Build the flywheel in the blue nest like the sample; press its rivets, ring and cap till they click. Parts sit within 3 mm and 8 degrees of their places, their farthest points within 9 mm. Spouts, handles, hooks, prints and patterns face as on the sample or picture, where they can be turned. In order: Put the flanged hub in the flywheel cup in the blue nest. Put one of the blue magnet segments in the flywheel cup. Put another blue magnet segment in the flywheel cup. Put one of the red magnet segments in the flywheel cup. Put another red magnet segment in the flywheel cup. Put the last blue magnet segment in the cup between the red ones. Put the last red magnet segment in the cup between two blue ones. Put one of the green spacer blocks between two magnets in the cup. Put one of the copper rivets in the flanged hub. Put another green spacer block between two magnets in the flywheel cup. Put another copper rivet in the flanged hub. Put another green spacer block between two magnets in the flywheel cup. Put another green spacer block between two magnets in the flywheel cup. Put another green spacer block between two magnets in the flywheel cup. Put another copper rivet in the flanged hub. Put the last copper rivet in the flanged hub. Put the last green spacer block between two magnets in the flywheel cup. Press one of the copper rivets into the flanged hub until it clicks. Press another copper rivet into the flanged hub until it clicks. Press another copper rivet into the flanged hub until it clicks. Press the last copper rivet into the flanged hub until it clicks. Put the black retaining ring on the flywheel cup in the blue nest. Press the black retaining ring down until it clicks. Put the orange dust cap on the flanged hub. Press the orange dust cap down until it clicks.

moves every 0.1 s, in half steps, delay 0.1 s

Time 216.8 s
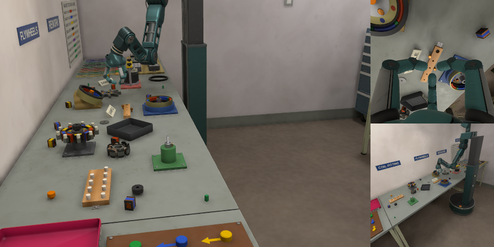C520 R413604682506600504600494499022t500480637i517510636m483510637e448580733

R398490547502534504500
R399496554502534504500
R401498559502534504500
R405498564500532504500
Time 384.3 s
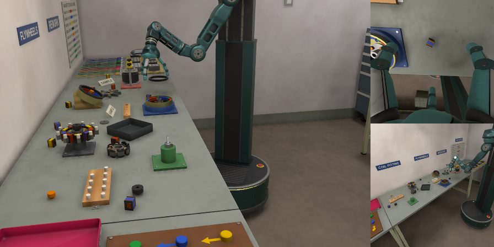C520 R452602721500600499535501594148t500416652i573542652m427542652e513578748

R472472594501540502500
R475474595502540499500
R478474598502540499500
R480474597500540500500
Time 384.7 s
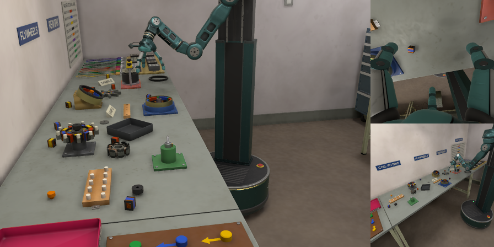C520 R446596741500600499560501580148t500416652i573542652m427542652e510577755

R483474598500538500500
R487478599502538499500
R490484600502540499500
R493492601502540499500
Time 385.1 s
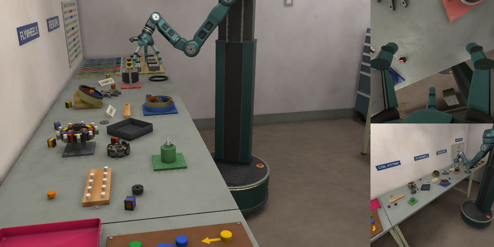C520 R442591762500600499580500560148t500416652i573542652m427542652e507574764

R493498603501540502500
R497500601501538502500
R502500601502540499500
R504500602502540499500
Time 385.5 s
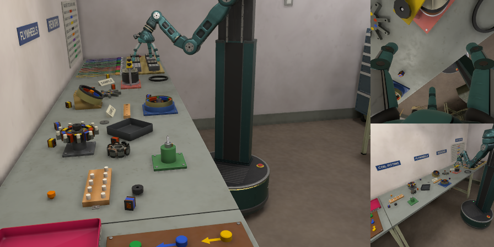C520 R441590783500600499594500535148t500416652i573542652m427542652e507572773

R506500602502540499500
R509500603501540502500
R512500601501538502500
R516500600502538499500
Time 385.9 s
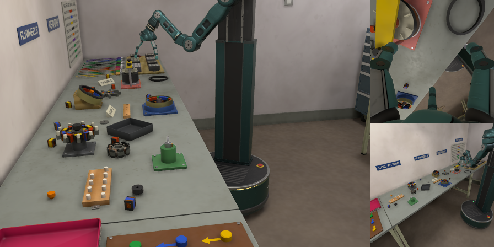C520 R442590804500600499600500506148t500416652i573542652m427542652e508570781

R518502599502540499500
R520518594502538499500
R519540587501534502500
R518570568500526500500
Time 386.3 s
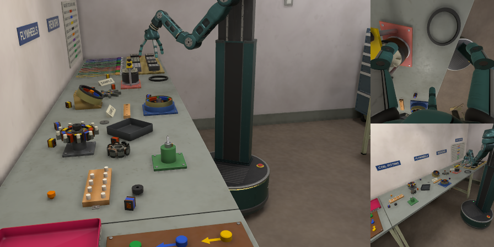C520 R446591825500600499598500479148t500416652i573542652m427542652e510568789

R517594549502520499500
R511606537503516501500
R511606532503514501500
R508586525503510501500
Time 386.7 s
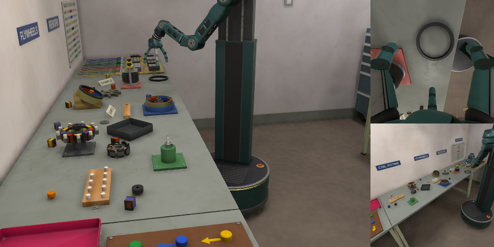C520 R449609837500600499593499463148t500416652i573542652m427542652e515570791

R507562517500508500500
R504532509
hold
hold
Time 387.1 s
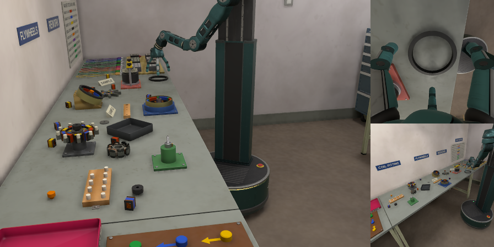C520 R451622841501600499590499457148t500416652i573542652m427542652e516571791

hold
hold
hold
R500520500503498501500
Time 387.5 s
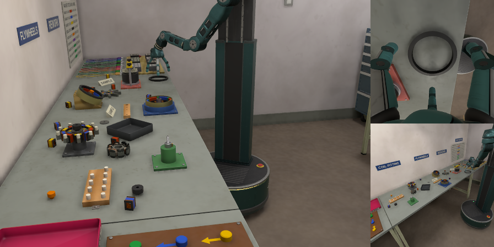C520 R451622841500600499590500457148t500416652i573542652m427542652e517572791

R499538498
R501546497
R500536500
R502528499
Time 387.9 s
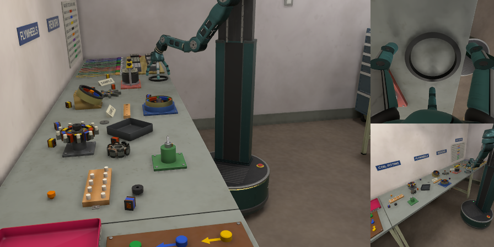C520 R451629841500600500591500458148t500416652i573542652m427542652e517572790

R500518500
R500510500
hold
hold
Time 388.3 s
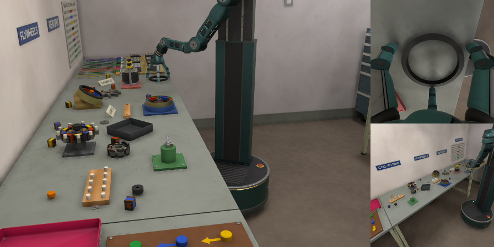C520 R451633841500600501591500458148t500416652i573542652m427542652e517572790

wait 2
R502500499t500507500i495497500m505497500
R504500498t500513500i490494500m510494500
Ri490494500m510494500
Rt500502501i497498501m504498501
Rt500504502i493496503m507496503
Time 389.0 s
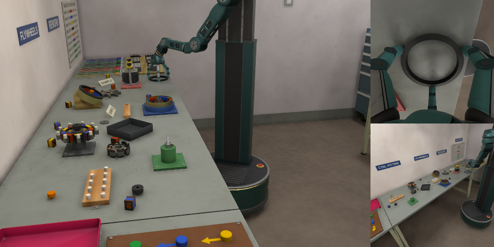C520 R451633840500600501591500458131t500427652i564537652m436537652e518573790

Rt500510502i486492503m513493503
Rt500510502m513492503
Rt500511501i486492502m514492502
hold
hold
Rt500510501
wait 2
R499478498
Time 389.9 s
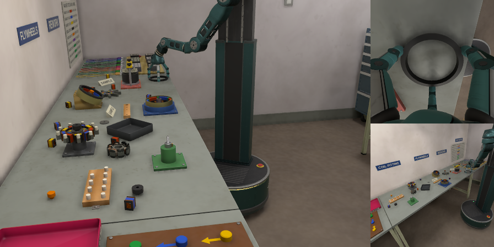C520 R451633840500600500591500458128t500428653i562536654m437536654e518573790

R498452494500498500500
R496422484500494500500
R493402473500488500500
R490392467500486500500
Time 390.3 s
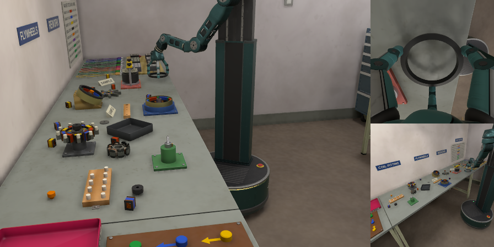C520 R451624839500600500592500460128t500428653i562536654m437536654e517573789

R490390465500486500500
R492392465499488498500
R490394461499486498500
R486418441497478499500
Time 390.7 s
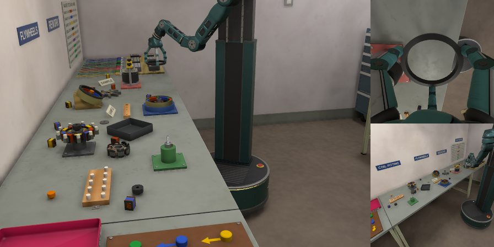C520 R449602832500600501595501469128t500428653i562536654m437536654e514571789

R481446419498470501500
R480476402500464500500
R482492395499462498500
R485500391499462498500
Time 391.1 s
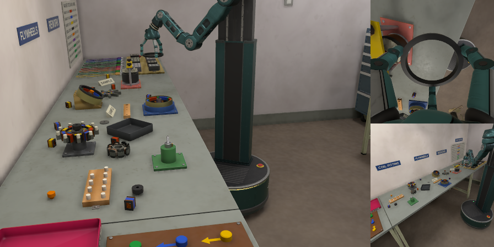C520 R446589817499600501599501488128t500428653i562536654m437536654e510569785

R486498391498462501500
R489500392498462501500
R493500390499460498500
R495500389499460498500
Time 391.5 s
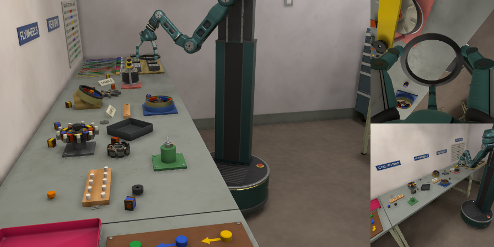C520 R443589794499600501599501515128t500428653i562536654m438536654e508572776

R496500389498460501500
R501504389498462501500
R503508388500462500500
R505514389499462498500
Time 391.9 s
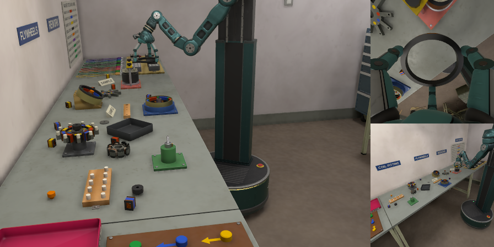C520 R442590771499600501590500543128t500428653i562536654m438536654e508574767

R508520390497462499500
R512524391497460499500
R512524391498460501500
R515524392500462500500
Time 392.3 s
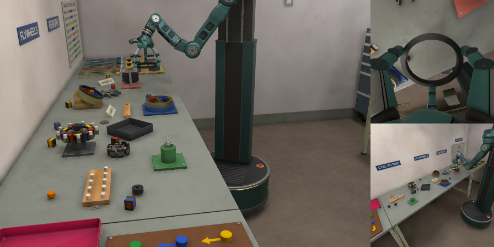C520 R443593748500600500575500566128t500428653i562536654m438536654e509576757

R520524392500462500500
R522524393498462501500
R522524393498460501500
R525524394497460499500
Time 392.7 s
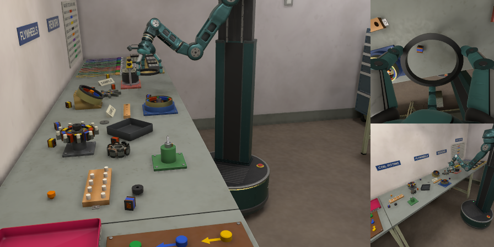C520 R447599725500600501554500584128t500428653i562536654m438536654e511577748

R528522397500462500500
R531522398498462501500
R533524397498462501500
R534524401497462499500
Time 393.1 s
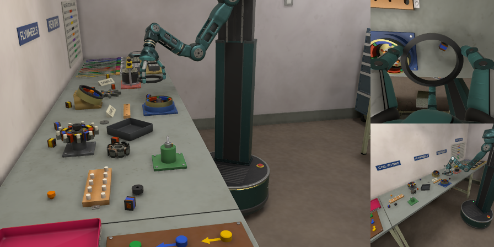C520 R453604704500600501528500596128t500428653i562536654m438536654e513577740

R537524402499462498500
R539524403500460500500
R539522408498462501500
R532518426498470501500
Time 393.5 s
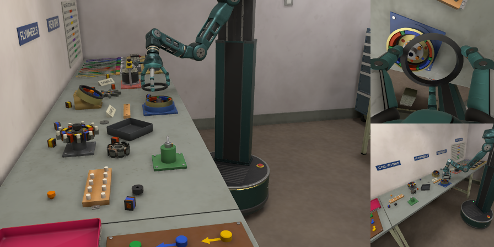C520 R460609683500600501500499600128t500428653i562536654m438536654e514574731

R523512451498480501500
R511506476498488501500
hold
R500500500499500498500
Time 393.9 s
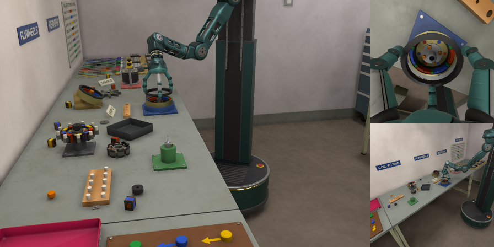C520 R465612671500600500484500599128t500428653i562536654m438536654e514573725

hold
hold
R500518500
R501534502
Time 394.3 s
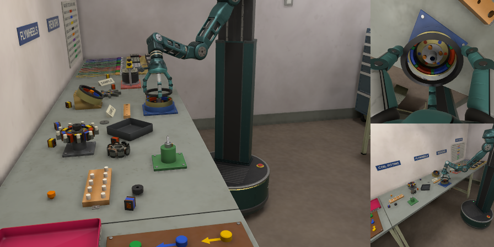C520 R465612671500600500484500599128t500428653i562536654m438536654e514572725

R501534502
R498522501
R500514500
R500508500501500502500
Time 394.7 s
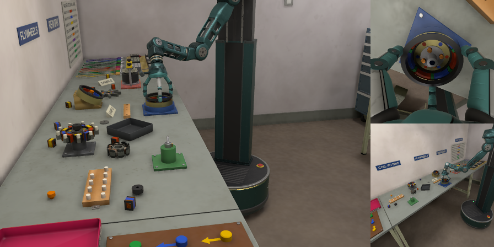C520 R465618672501600500484500599128t500428653i562536654m438536654e515573726

R500504500
hold
hold
Rt500511502m513492502
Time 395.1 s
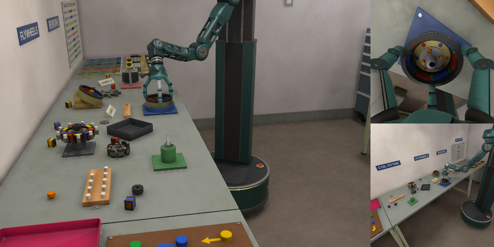C520 R465619672500600500484500599128t500428653i562536654m437536654e515574726

Rt500508501i490495501m509494501
Rt500503501i497498501m503498501
Rt500499500i501500500m499500500
Rt500499500i501501500m499501500
Rt500498500i501501500m499501500
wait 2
Rt500498500i501500500m499500500
R500498500
R502490499i501501499m499501499
R501482497503502501500t500500499
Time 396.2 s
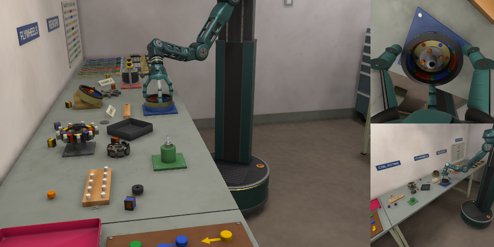C520 R465619672500600500484500599135t500423653i565538654m435538654e515574726

R501478497i501501499m498501499
R500482500502500499500
R500490500
hold
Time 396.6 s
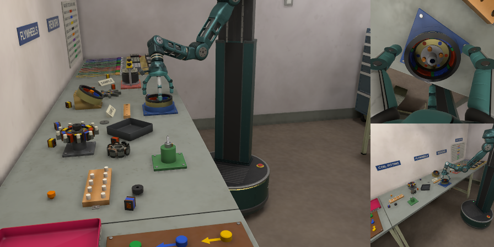C520 R465615671500600501484498599137t500423652i566538653m433539653e515573725

hold
Rt500504500i498499500m502499500
Rt500509500i493496500m507496500
Rt500512500i490494500m510494500
Rt500509500i490494500m510494500
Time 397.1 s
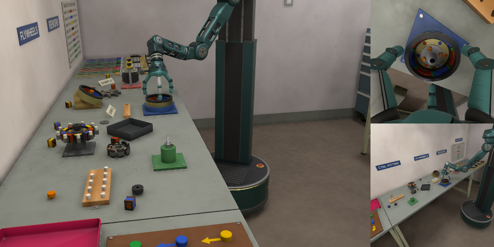C520 R465615671500600502484498599126t500429652i562536653m438536653e515573725

Rt500506500i496498500m508495500
Rt500504500i496498500m504498500
Rt500497501i494496500m505497500
Rt500514501i473484498m525485498
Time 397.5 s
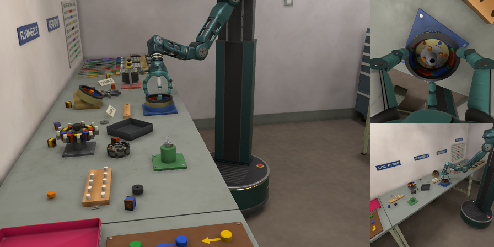C520 R465615671500600502484498599108t500438652i555531652m446531653e515573725

Rt500501500i499499500m501500500
Rt500501499
hold
hold
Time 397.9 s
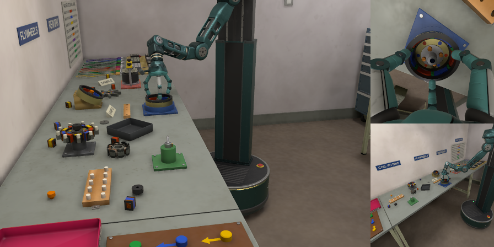C520 R465615671500600502484498599099t500440653i549528653m451528653e515573725

hold
R501508502
R501516502
R500520500
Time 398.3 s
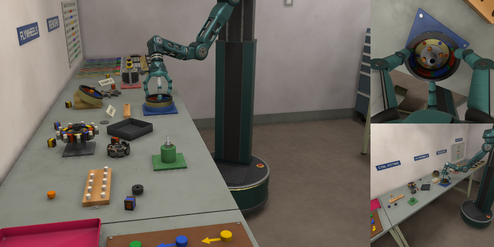C520 R465616672500600502484498599103t500440652i552530653m448530653e515573725

R498520501
R500524500
R500528500
hold
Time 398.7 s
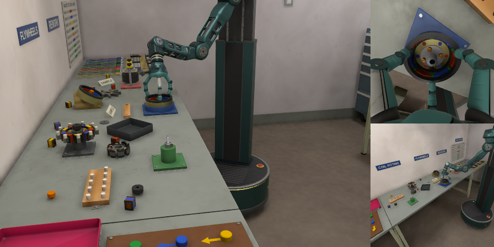C520 R465617671499600501484499599104t500440652i552530652m448530652e515573725

R500528500i501501501
hold
Rt500500501
Rm500500501
R500532500
R500536500
Ri502501501m500500502
hold
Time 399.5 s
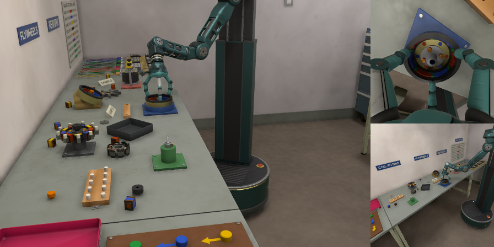C520 R465617671499600500484499599104t500440653i552530652m448530652e515573725

hold
R505514496t500506500i495497500m506497501
R518496490502498499500t500511500i490494500m511494500
R552490469500492500500t500512500
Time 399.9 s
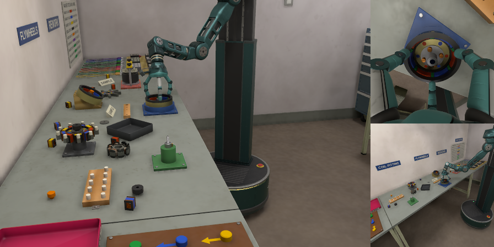C520 R466617671500600501484499599100t500442653i550529653m450529653e515573725

R585488453500488500500t500508500i490494500m510494500
R603490446500486500500t500506500i490494500m510494500
R604494443498486501500t500510500i490494500m510494500
R599500441498486501500t500512500i490494500m511494500
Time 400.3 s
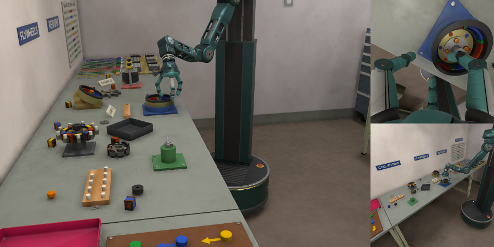C520 R483615662500600501476498597071t500454653i537522653m463521653e522576722

R597504442499486498500t500512500i489494500m511494500
R599506441499484498500t500513500i489494500m510494500
R601508442500484500500t500511500i495497500m505497500
R602508444500486500500t500506500i496497500m504498500
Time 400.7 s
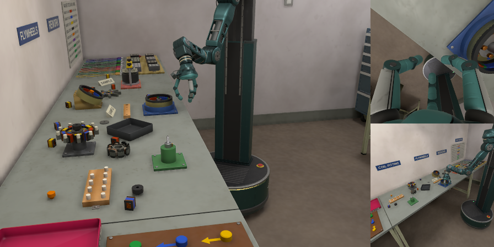C520 R503615649500600501465499594042t500470653i525514653m475514653e531578718

R600508445499486498500t500508497i489494496m511494496
R600508443497486499500t500522490i471483484m529483484
R599510441497486499500t500499500i501500500m499500500
R600510443499486498500t500492503
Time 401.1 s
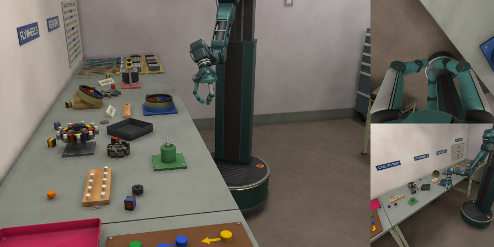C520 R524617637499600501456499590003t500487647i507504645m493504645e539577713

R600508443499486498500t500488505
R600508443498486501500m493504503
R596508444498486501500
R577508457499488498500
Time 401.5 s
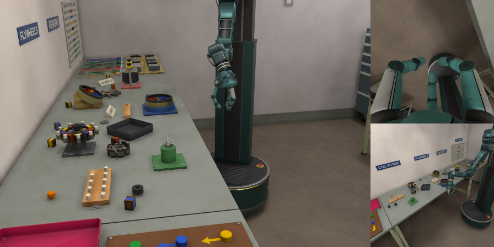C520 R545619625499600501447499585033t500475652i521512652m479512652e547574705

R554504469499492498500
R528502484497496499500
hold
hold
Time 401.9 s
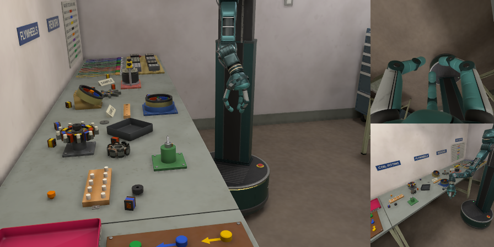C520 R555620620500600500443500582034t500475652i522512652m478513653e552570699

hold
hold
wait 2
R497500499
hold
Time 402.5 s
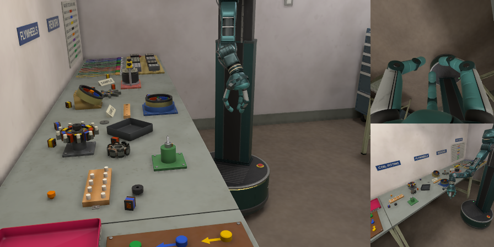C520 R555620620500600500443500582034t500475652i522512652m478513653e552570700

hold
hold
B502500501
B508500507
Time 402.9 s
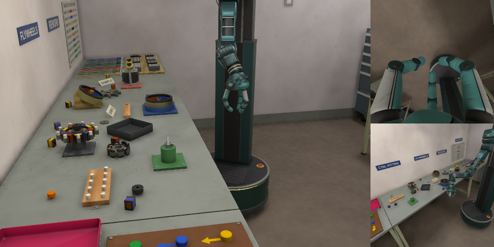C520 R554620620500600500443500582034t500475652i522512652m478513653e551570699

B518500516
B528501527
R500506496 B538501535
B546502542
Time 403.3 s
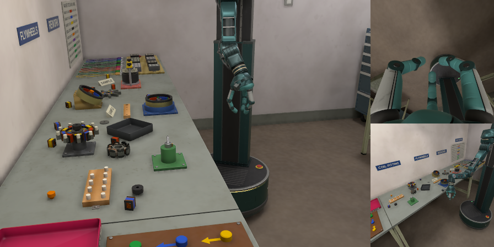C520 R560620612500600499438501579034t500475652i522512652m478513653e552570693

R503502497 B553502547
B559503554
B564503558
B568504562
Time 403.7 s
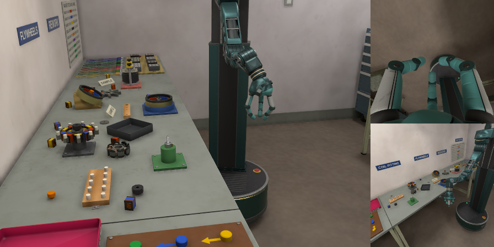C520 R577620591500600500428500569034t500475652i522513652m478513653e557570672

B571504564
R502502499 B573504566
B573505566
B571505565
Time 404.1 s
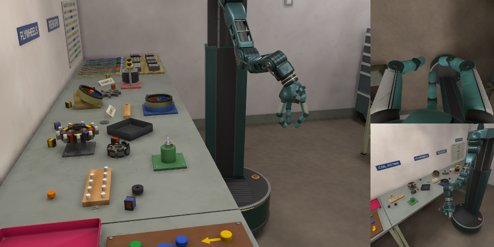C520 R603620568500600500416500555034t500475652i522513652m478513653e568570644

B568504561
B564504555
B558503552
B552503547
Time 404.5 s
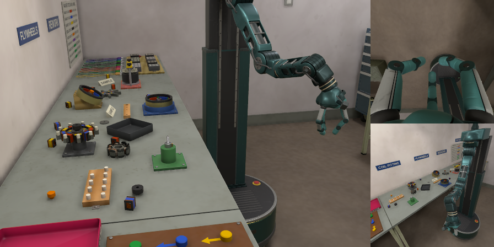C520 R631620551500600500408500539034t500475652i522513652m478513653e584570619

B544502539
R499498503 B536502532
R498498501 B527501523
B518501515
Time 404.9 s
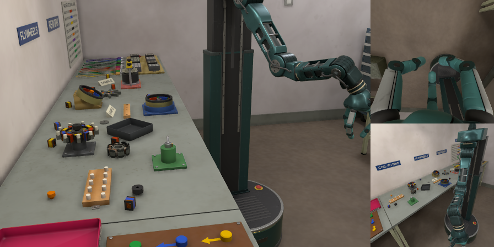C520 R650620543500600500404500528034t500475652i522513652m478513653e597570605

R496496502 B508501506
B503501499
B504501492
B509501485
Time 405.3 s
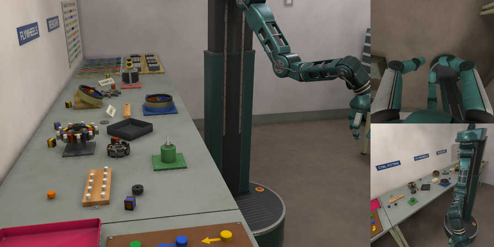C520 R652620540500600500404500527034t500475652i522513652m478513653e600570601

B513500476
R500504494 B518500467
B522500458
B525500451
